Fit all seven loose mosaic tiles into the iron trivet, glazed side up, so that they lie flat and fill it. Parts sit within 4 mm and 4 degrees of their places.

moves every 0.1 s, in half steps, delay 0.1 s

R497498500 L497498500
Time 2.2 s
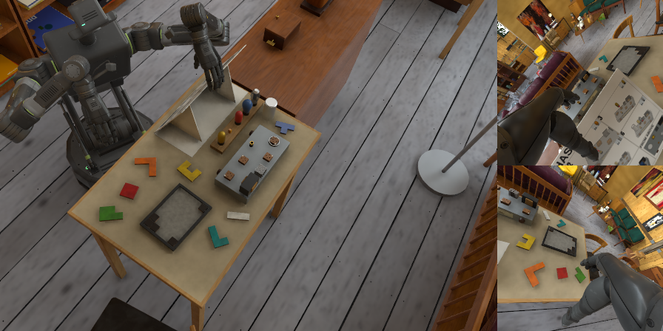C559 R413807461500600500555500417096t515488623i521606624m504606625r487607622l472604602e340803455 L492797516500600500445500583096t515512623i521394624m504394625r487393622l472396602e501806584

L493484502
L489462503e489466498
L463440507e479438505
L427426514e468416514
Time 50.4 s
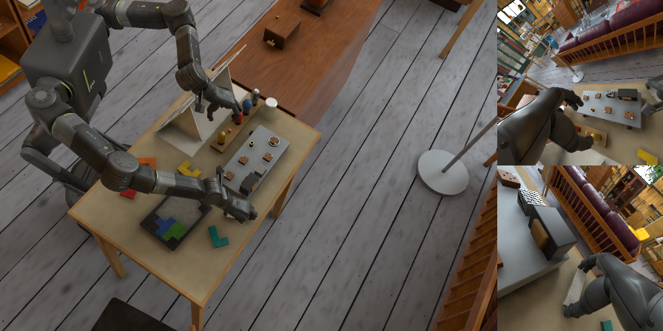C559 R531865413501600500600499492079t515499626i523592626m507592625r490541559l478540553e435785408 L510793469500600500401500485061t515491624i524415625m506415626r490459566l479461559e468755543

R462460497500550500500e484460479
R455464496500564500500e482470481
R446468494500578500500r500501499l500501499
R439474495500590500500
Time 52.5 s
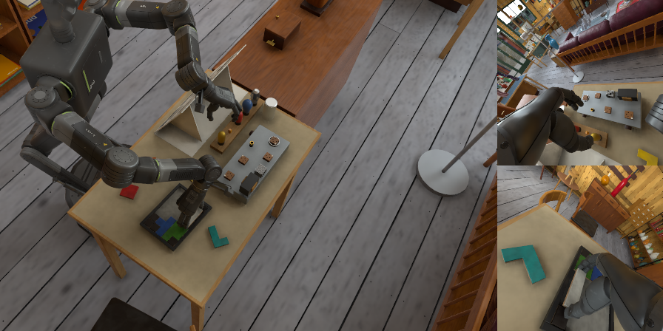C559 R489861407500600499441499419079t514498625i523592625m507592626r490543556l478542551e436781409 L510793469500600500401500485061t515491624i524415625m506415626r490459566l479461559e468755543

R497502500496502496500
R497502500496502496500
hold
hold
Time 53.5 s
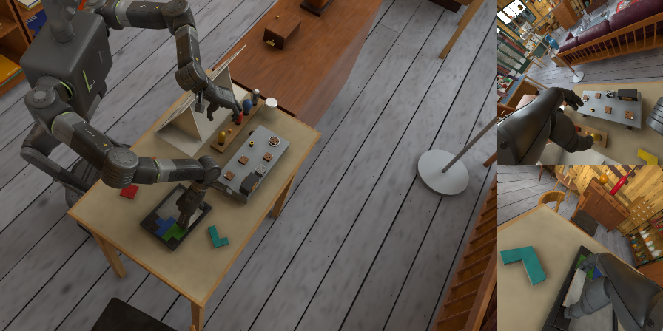C559 R489863406502600498440499420079t514498625i523592625m506592625r490543556l478542551e435781409 L510793469500600500401500485061t515491624i524415625m506415626r490459566l479461559e468755543

Rt501511502
hold
hold
hold
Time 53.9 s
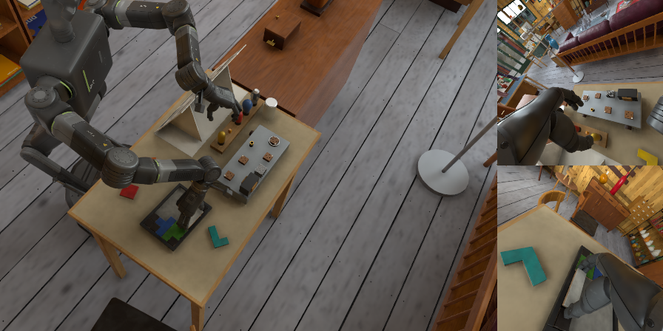C559 R489863406502600498440499420079t515498626i523592625m506592625r490543556l478542551e436782409 L510793469500600500401500485061t515491624i524415625m506415626r490459566l479461559e468755543

Rt500506501i500497501m500497500
Rt499500500i500499500m500499500
Rt500499500i500501500m500501500
Rt500499500m500502500
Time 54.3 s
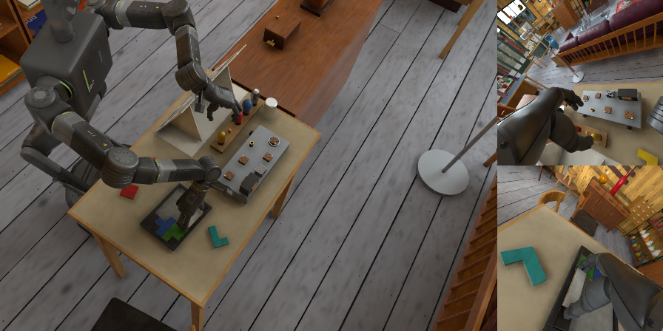C559 R489863406502600498440499420080t515497626i524592626m506592625r490543556l478542551e436782409 L510793469500600500401500485061t515491624i524415625m506415626r490459566l479461559e468755543

Ri500501500
Ri500501500m500501500
Rt500502500
Rt500503500
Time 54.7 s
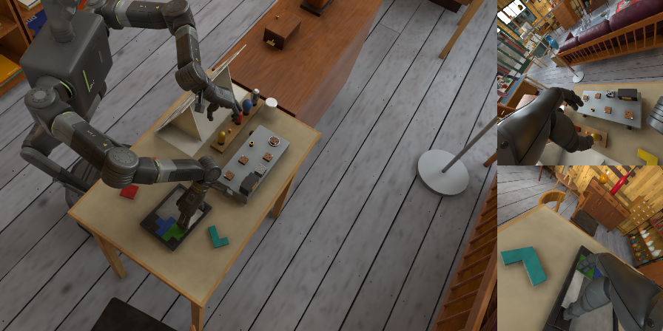C559 R489863406502600498440499420082t515497625i524594626m506593625r490543556l478542551e436782409 L510793469500600500401500485061t515491624i524415625m506415626r490459566l479461559e468755543

Rt500503500m500501500
hold
Rt500501500
Rt500501500
Rm500501501
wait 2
R498488509500512500500
R498476517501526501500t500497499i500498500m500499500r500497511l501497509
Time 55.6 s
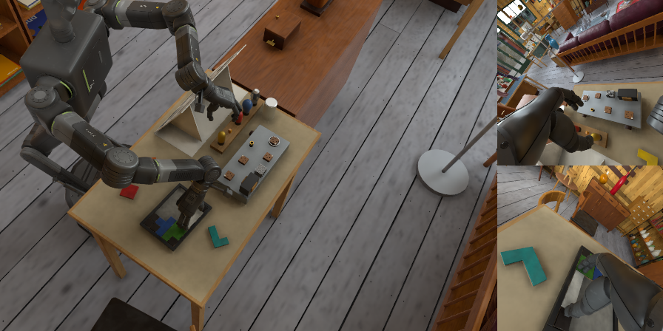C559 R489862406502600498440499420078t515501626i524594626m506594626r490543556l478542551e436781409 L510793469500600500401500485061t515491624i524415625m506415626r490459566l479461559e468755543

R498470528501550501500t500499499i500496500m500496499
R499470540501570501500t500500499
R498478547501586501500t500502500
R498482550503592503500t500501500i500501500
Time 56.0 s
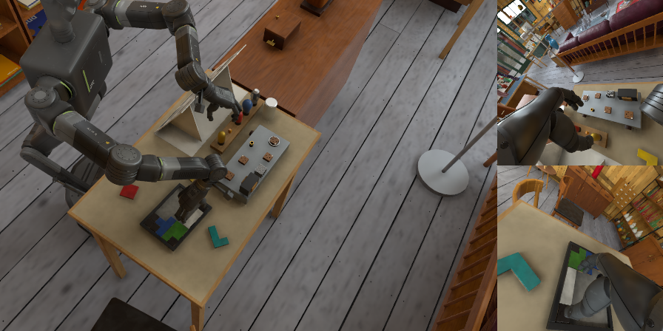C559 R489858411501600498419500441076t515500625i524591626m506591625r490540566l479539559e438782413 L510793469500600500401500485061t515491624i524415625m506415626r490459566l479461559e468755543

R495486550503596503500t500504500i500498500m500497500r500500499l500500499
R495488550501596501500t500501500i500499500m500500501r500500499l501500500
R495492550501596501500t500501500m500499500
R493494548501596501500i500501500m500501500e494508489
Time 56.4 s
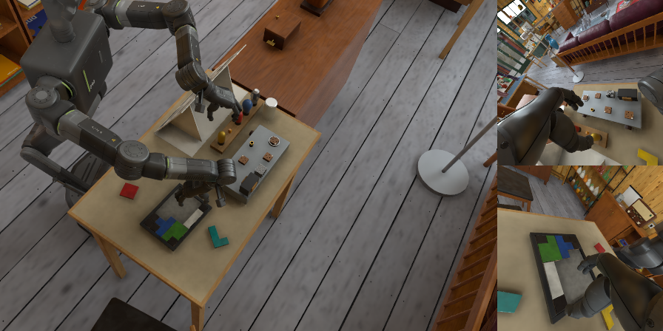C559 R489856420499600500400499500071t515503625i524589626m506589625r490540566l479539559e442787419 L510793469500600500401500485061t515491624i524415625m506415626r490459566l479461559e468755543

R493494548500596500500e480502465
R495494550500596500500
R494496551500596500500
R495498550501596499500
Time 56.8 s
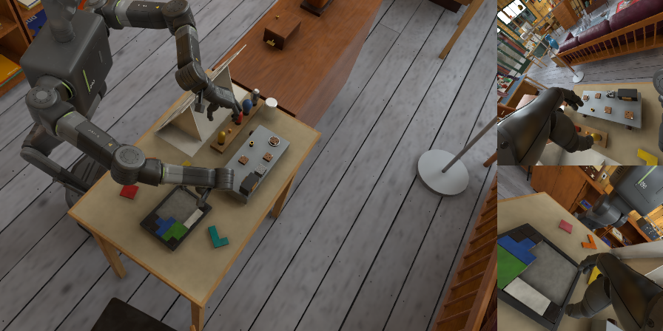C559 R489855429498600500419498559072t515503625i524590626m506590625r490540566l479539559e438788414 L510793469500600500401500485061t515491624i524415625m506415626r490459566l479461559e468755543

R495500550500596497500
R495502550500596497500
R494504551501596499500
R494506551501594499500
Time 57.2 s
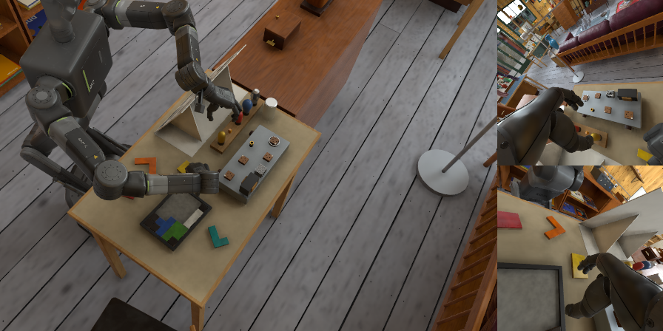C559 R488855437499600501463499593072t515503625i524590626m506590625r490540566l479539559e427788400 L510793469500600500401500485061t515491624i524415625m506415626r490459566l479461559e468755543

R495508550501592499500
R495510547500588497500
R496514543500578497500e475468480
R496516537501564496500
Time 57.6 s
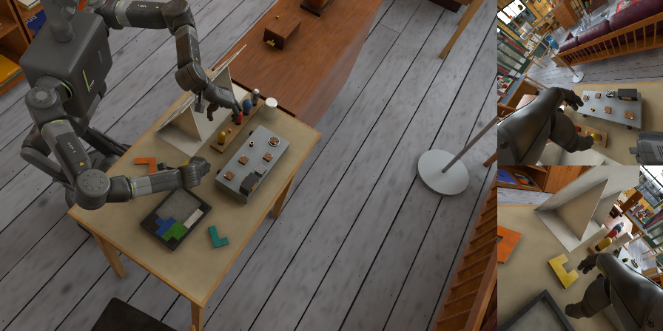C559 R488858447499600501531500595072t515503625i524590626m506590625r490540566l479539559e417786392 L510793469500600500401500485061t515491624i524415625m506415626r490459566l479461559e468755543

R495518528501546496500
R495518520501532499500
R496512513
R497504506500506500500
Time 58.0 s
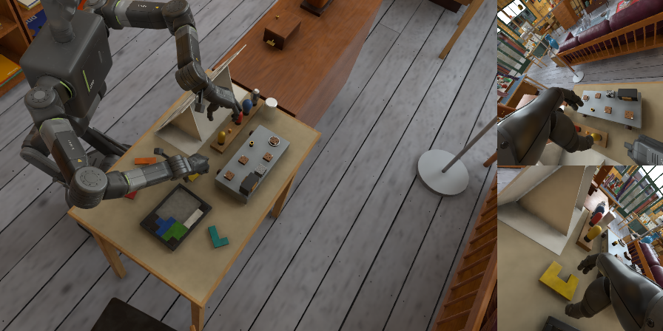C559 R487861453501600501562498579072t515503625i524590626m506590625r490540566l479539559e416780391 L510793469500600500401500485061t515491624i524415625m506415626r490459566l479461559e468755543

hold
hold
hold
hold
R499498501
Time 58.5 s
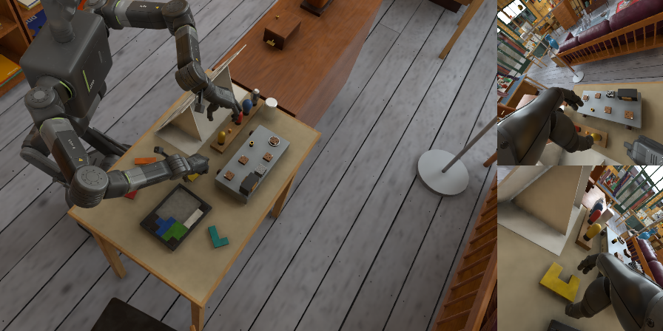C559 R487862453501600501564498577072t515503625i524590626m506590625r490540566l479539559e417780392 L510793469500600500401500485061t515491624i524415625m506415626r490459566l479461559e468755543

R499500501
hold
hold
R499498501
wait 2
R497504503499500499500t500503500i500496500m500496500
R497512506499502499500
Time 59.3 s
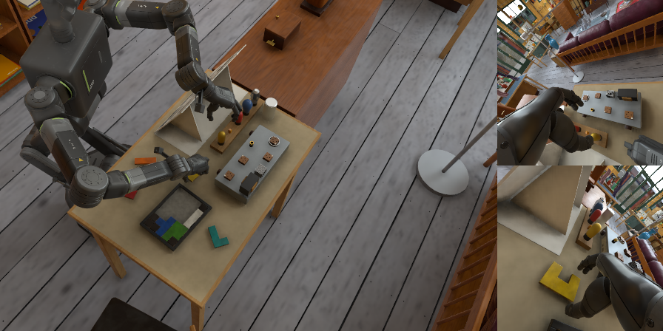C559 R487862453501600501564498577072t515503625i524590626m506590625r490540566l479539559e417780391 L510793469500600500401500485061t515491624i524415625m506415626r490459566l479461559e468755543

R497520506t500503500
R499522504t500505500i500496500m500496500
R499516501t500510500i500491500m500491500
Rt500510500i500490500m500495500
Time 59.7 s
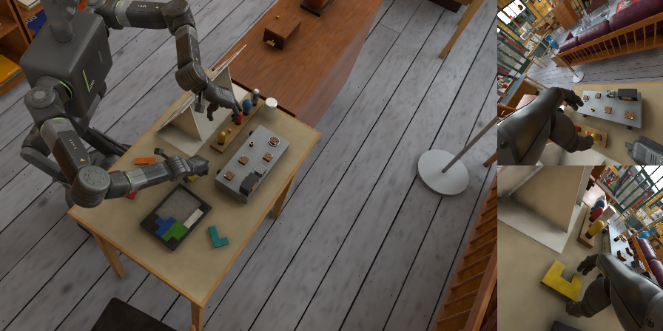C559 R487866453501600501565498576063t515507625i524586626m506585625r490540566l479539559e418782392 L510793469500600500401500485061t515491624i524415625m506415626r490459566l479461559e468755543

Rt500503500i500495500m500495500
Rt500500499i500499500m500499500
Rt500505499i500497499m500497499r500500499l500500499
Rt501511499i500495499m500495499r500500497l500500497
R497498503t501513499i499494499m500495499
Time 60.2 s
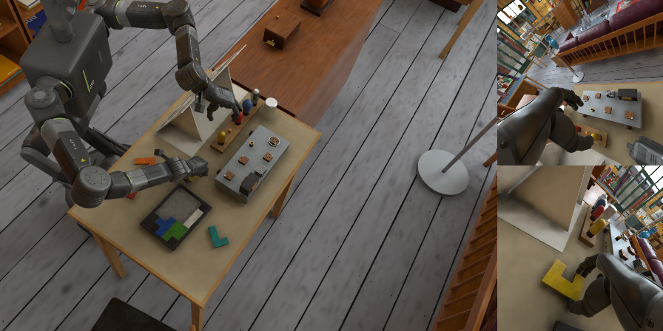C559 R487867453501600501565499576052t515512624i524579625m506579625r490540565l479539559e418782392 L510793469500600500401500485061t515491624i524415625m506415626r490459566l479461559e468755543

Rt501514499i499493500m500493499r500500497l501500497
Rr500500497
Rr500500497l500500498
Ri500493499r500500497l500500498
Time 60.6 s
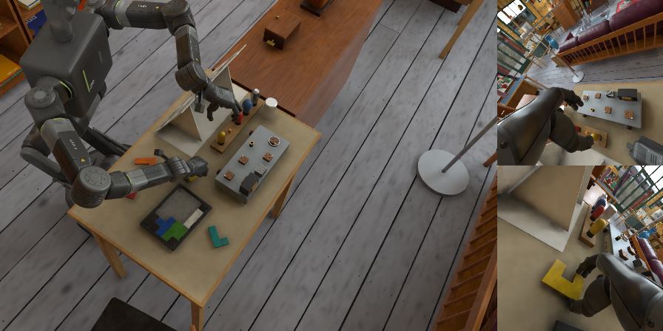C559 R487867453501600501565498576050t515513624i523578626m506578625r490540561l480539556e418782392 L510793469500600500401500485061t515491624i524415625m506415626r490459566l479461559e468755543

R499488499500496500500
R498468493500488500500r500501498l500501498
R499454480500470500500
R497450465499448501500e480530489
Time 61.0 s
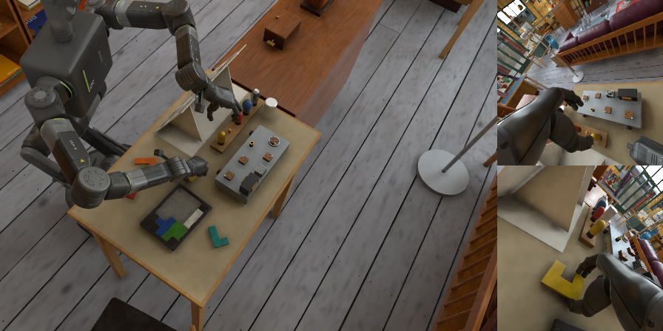C559 R487865453501600501562499578050t515512624i524578626m507578625r491540559l479539553e417782392 L510793469500600500401500485061t515491624i524415625m506415626r490459566l479461559e468755543

R497456451499430501500t501514498r499501499l500501499
R496464442500416500500
R496474436501406501500
R495484435501400501500r500501499l500501499
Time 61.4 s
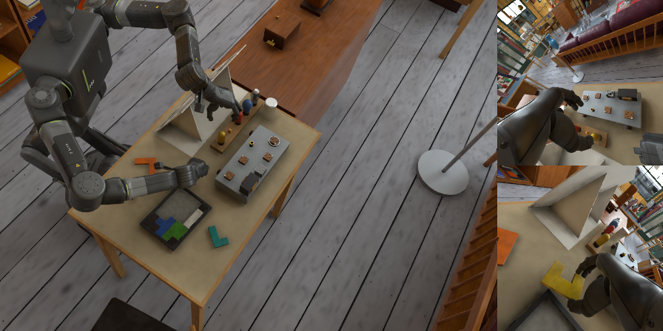C559 R487858445501600500532500595050t515513624i524578626m507578625r490541557l479541552e415787391 L510793469500600500401500485061t515491624i524415625m506415626r490459566l479461559e468755543

R494490432501398501500
R496500434499400501500
R496506436499406501500i499493499r500501499e569498567
R495512444497416500500
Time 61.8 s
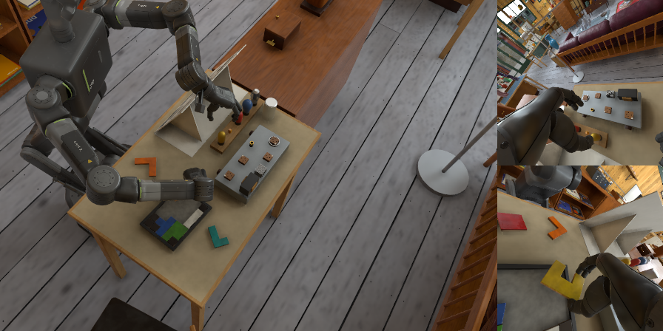C559 R486855432500600502468498595050t515513624i524578626m507578625r490542556l478542551e426789399 L511793469500600500401500485061t515491624i524415625m506415626r490459566l479461559e468755543

R497516453497432500500
R496522466496450502500
R496526480496468502500
R498518490
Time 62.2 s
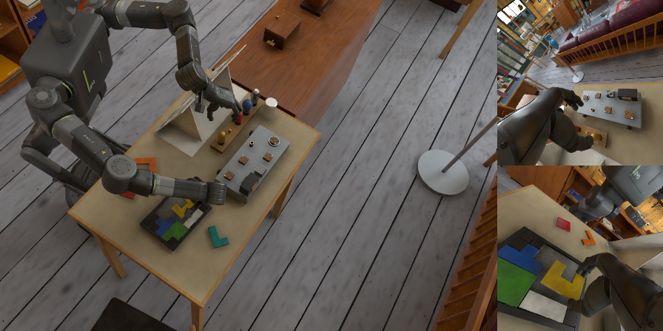C559 R485859421499600503423497564050t515513624i524578626m507578625r490543556l478542551e435790409 L510793469500600500401500485061t515491624i524415625m506415626r490459566l479461559e468755543

R497506497497494500500
R497498500
hold
hold
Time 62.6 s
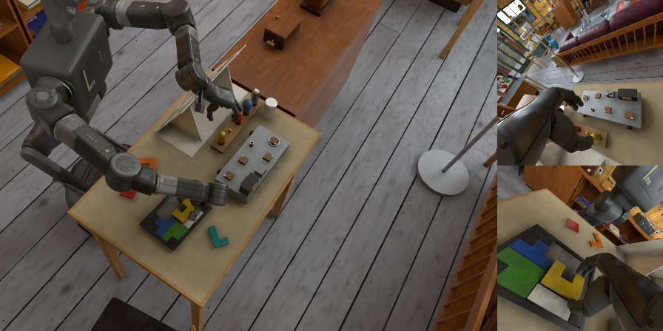C559 R485861419498600502419498558050t515513624i524578626m507578625r490543556l478542551e436792411 L510793469500600500401500485061t515491624i524415625m506415626r490459566l479461559e468755543

R497498503496500502500
R496500502494500503500
R496504502494500503500
R496506502
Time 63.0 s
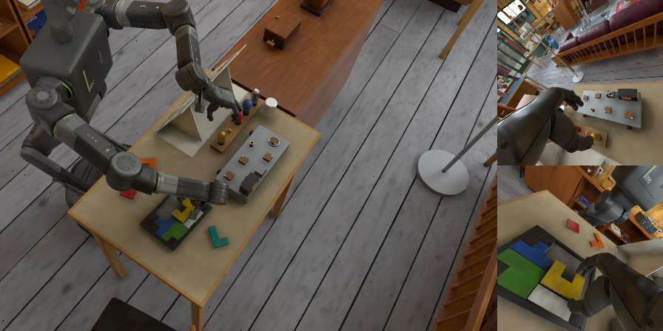C559 R485862419497600499419498558050t515513624i524578626m507578625r490543556l478542551e436792412 L510793469500600500401500485061t515491624i524415625m506415626r490459566l479461559e468755543

R499504501
R499500499
R499502499496500496500
R496504502491500489500
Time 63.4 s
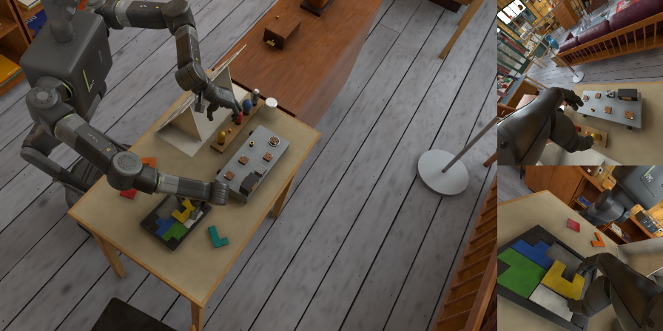C559 R485863419497600498419498558050t515513624i524578626m507578625r490543556l478542551e437792412 L510793469500600500401500485061t515491624i524415625m506415626r490459566l479461559e468755543

R493504505485500484500
R490504505487502482500t501513499
R493502505491502486500t500506500i500497500m500497500
R494500503495500493500t500501500i500501500m500501500
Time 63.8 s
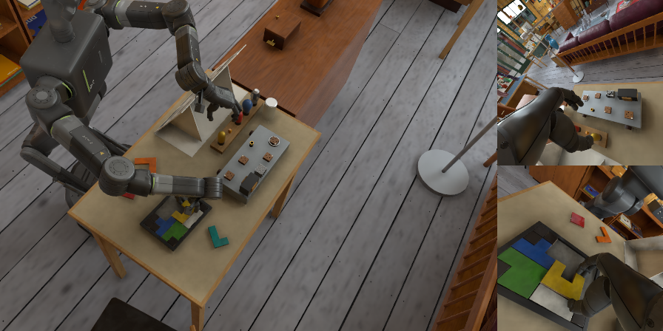C559 R484864419507599490420512558050t515512624i524578625m507578625r490543556l478542551e433789406 L510793469500600500401500485061t515491624i524415625m506415626r490459566l479461559e468755543

Rt500499500
Rt500499500i500502500m500502500
R500498503t500499500i500502500m500503500
Rt500498500i500504500m500505500
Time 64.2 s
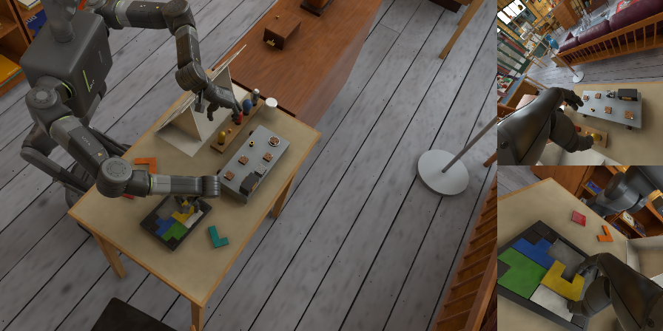C559 R484864419509599488420514558054t515510624i524580626m507579625r490543556l478542551e431789404 L510793469500600500401500485061t515491624i524415625m506415626r490459566l479461559e468755543

Ri500505500m500507500r500498503l500499501
Rt500499500m500507500r500498506l501498505
Rr500499505l500498504
R494494503500498500500m500504501r500500503l501498504
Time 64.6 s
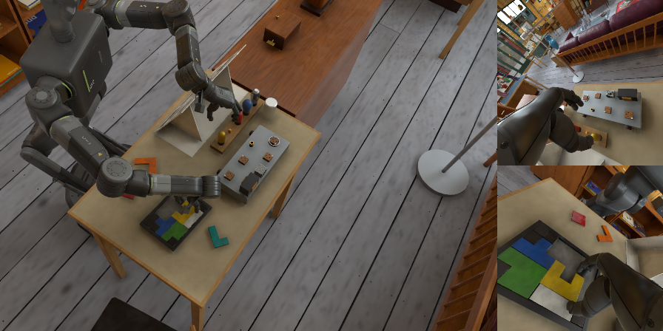C559 R484864419509599489420514558060t515509624i524584626m507584625r490541559l478541553e431789405 L510793469500600500401500485061t515491624i524415625m506415626r490459566l479461559e468755543

R486480503502490504500r500500502l501498503
R473466505505476507500t500497500i500503500m500506501r500500502
R450458513505452510500t500495500i500506500m500504500r500500502l500500502
R426460519505428513500t500495500i500505500r500500502
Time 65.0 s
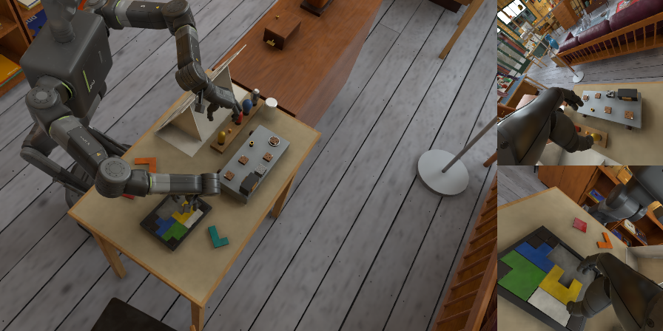C559 R481860420507599492414510550066t515507624i524587626m507590626r490541563l479538558e431787404 L510793469500600500401500485061t515491624i524415625m506415626r490459566l479461559e468755543

R409468522503412514500m500500499r500500502
R403476522503406514500r500500502l500501501
R401486525505402513500e478460480
R401492525505402510500e479458481
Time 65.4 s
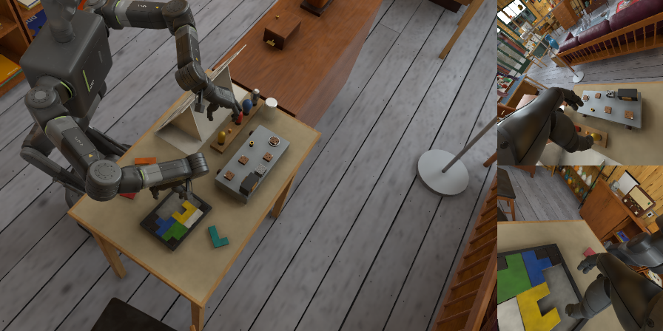C559 R464855424502600497400502494072t515503624i524590626m507591625r490540566l479539559e425782398 L510793469500600500401500485061t515491624i524415625m506415626r490459566l479461559e468755543

R398498525503402508500e478466482
R398504525500404506500
R401506525500404503500
R406514525499410501500
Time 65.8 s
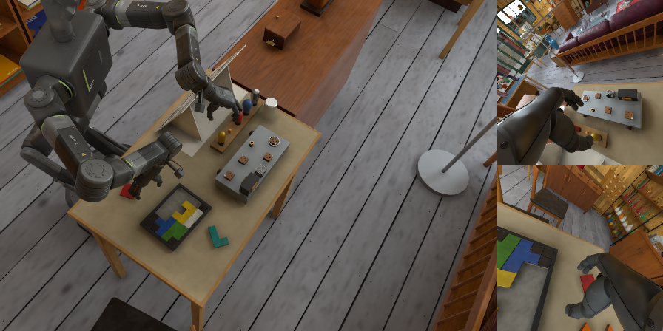C559 R445855428500600499424499435072t515503624i524590626m507591625r490541566l479539559e421776395 L510792469500600500401500485061t515491624i524415625m506415626r490459566l479461559e468755543

R419518520499422501500
R434522518500438500500
R455526513500456500500
R471526508500474500500
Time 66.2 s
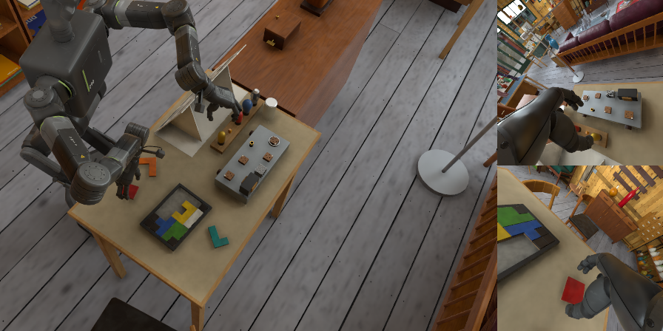C559 R430859432500600498464498407072t515503624i524590626m507591625r490541566l479539559e419777393 L510793469500600500401500485061t515491624i524415625m506415626r490459566l479461559e468755543

R485516505499488501500
R493506505
hold
R499498501500500500500
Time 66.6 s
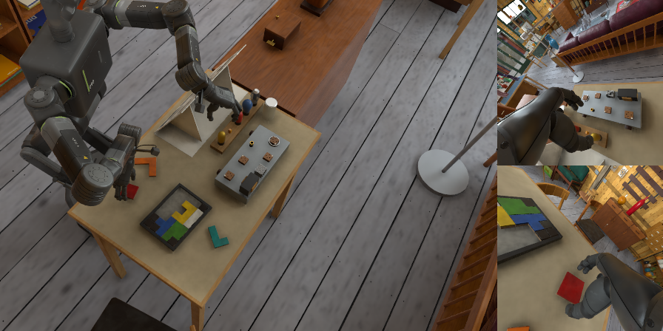C559 R428862433500600498472498404072t515503624i524590626m507591625r490541566l479539559e419780393 L510793469500600500401500485061t515491624i524415625m506415626r490459566l479461559e468755543

hold
Rt500501500m500499500
R499502501t500504500i500496500m500495500
R501510501e504498501
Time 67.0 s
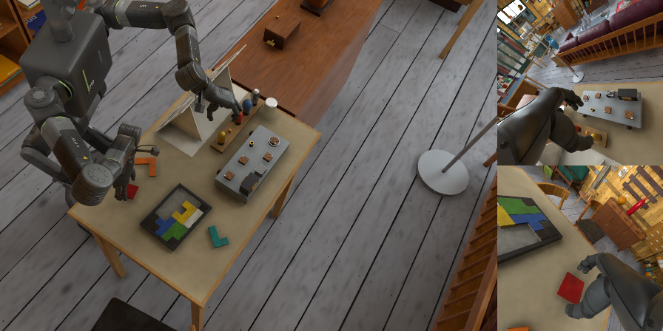C559 R428862432500600498472498404072t515503624i524590626m507590625r490541566l479539559e419780393 L510793469500600500401500485061t515491624i524415625m506415626r490459566l479461559e468755543

R501518501t500501500i500501500m500500501
R501522501500500500500t500506500i500499500m500498500r500500499
R499518501t500503500i500498500m500497500r500499500
R499510501t500508500i500491500m500491500
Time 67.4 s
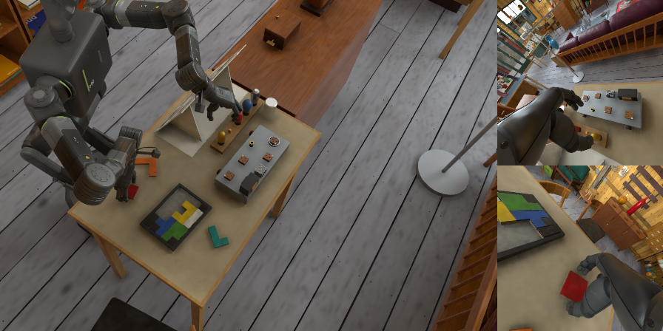C559 R428866432500600498472498404063t515509624i524588626m506586625r490540566l479539559e420781394 L510793469500600500401500485061t515491624i524415625m506415626r490459566l479461559e468755543

Rt500505500i500489500m500495500
Ri500496500m500495500
Rt500499500i500499500m500496500r500501500
Rt500505500i500498500m500498500
Rt500510499i499495499m500497499r500500497l500500498
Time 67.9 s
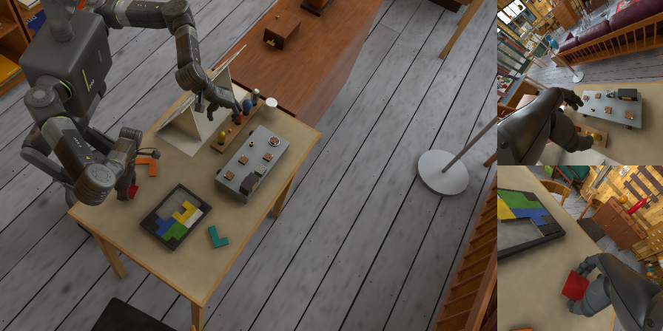C559 R428867432500600498472498404053t515511624i524580626m507579626r490540566l479539559e420782394 L510793469500600500401500485061t515491624i524415625m506415626r490459566l479461559e468755543

Rt501514499i499494499m500495499r500500497l501500497
Rr500500497
Rt501515498i500493499m500493498r500500497l501501497
Rr500500497
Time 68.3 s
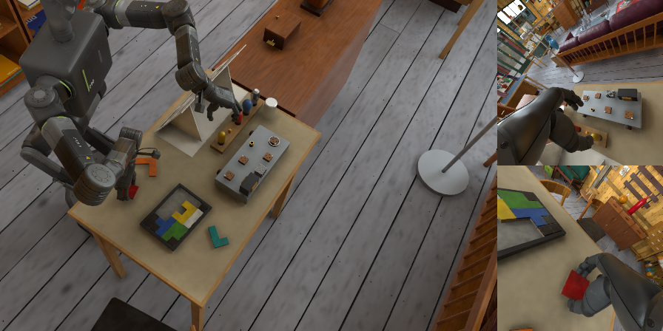C559 R428867432500600498472499404050t515513624i523578625m507578625r490540563l479539557e420782394 L510793469500600500401500485061t515491624i524415625m506415626r490459566l479461559e468755543

R500494500r500500497l500500498
R503480500m499494499r500500497l500500498
R513460495500504500500
R536444482500510500500r500501498l500501498
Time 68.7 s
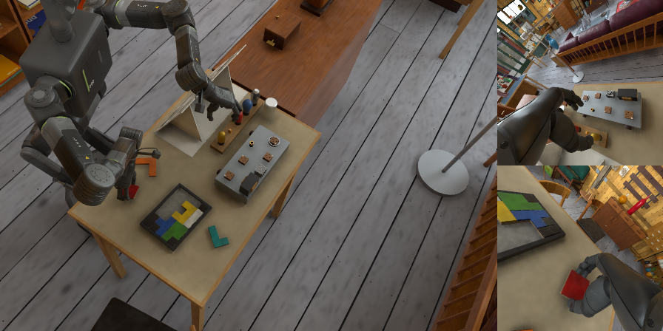C559 R429866432500600498472498404050t515513624i524578625m507578625r491540559l479540554e420781394 L510793469500600500401500485061t515491624i524415625m506415626r490459566l479461559e468755543

R562440468500518500500
R589450454500526500500
R601466446500530500500m500493499r499501499l500501499
R605486445500530500500
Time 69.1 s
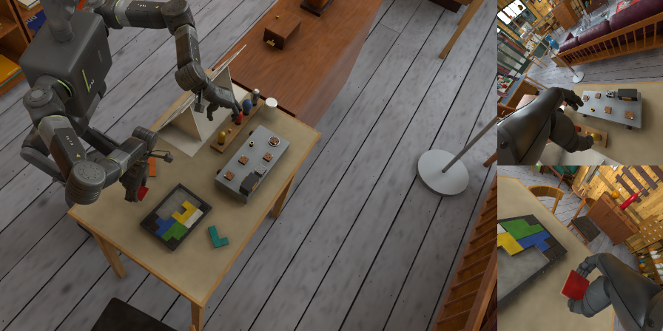C559 R442855425499600499460499408050t515513624i524578625m506578625r491541557l479541552e416774391 L510793469500600500401500485061t515491624i524415625m506415626r490459566l479461559e468755543

R598502449497528500500
R583516457499522499500r500501499e529504521
R564524466499518499500e529512521
R539528479
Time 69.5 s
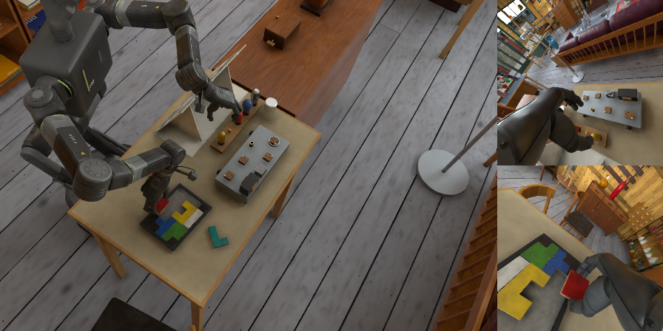C559 R460856415498600499444498417050t515513624i524578625m506578625r490542556l478542551e420774394 L511793469500600500401500485061t515491624i524415625m506415626r490459566l479461559e468755543

R517530491499506499500
R506514497
R501504501
hold
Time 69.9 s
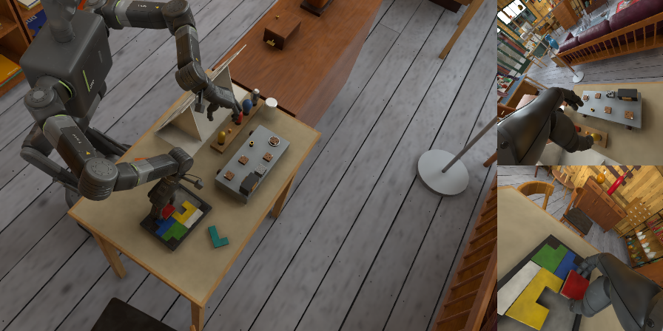C559 R464861412499600499441498419050t515513624i524578625m506578625r490542556l478542551e423777396 L510793469500600500401500485061t515491624i524415625m506415626r490459566l479461559e468755543

hold
R500500503
R500504503501500501500
hold
hold
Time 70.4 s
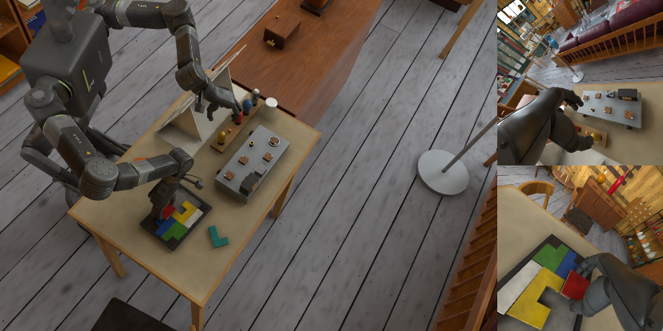C559 R464862412499600499441498419050t515513624i524578625m506578625r490542556l478542551e424777397 L510793469500600500401500485061t515491624i524415625m506415626r490459566l479461559e468755543

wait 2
R496496502500500503500
hold
R499500501
hold
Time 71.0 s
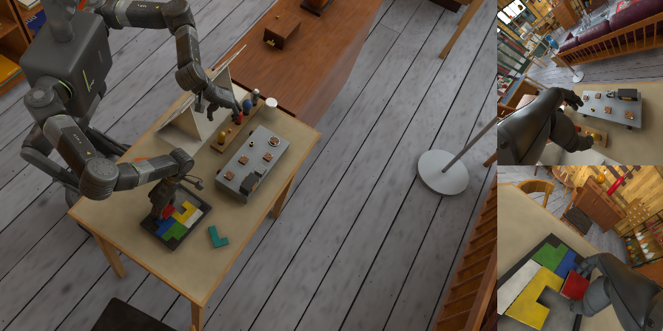C559 R464862412497600499441498419050t515513624i524578625m506578625r490542556l478542551e424777397 L510793469500600500401500485061t515491624i524415625m506415626r490459566l479461559e468755543

R499502501
hold
R497498500
R497500500496502504500
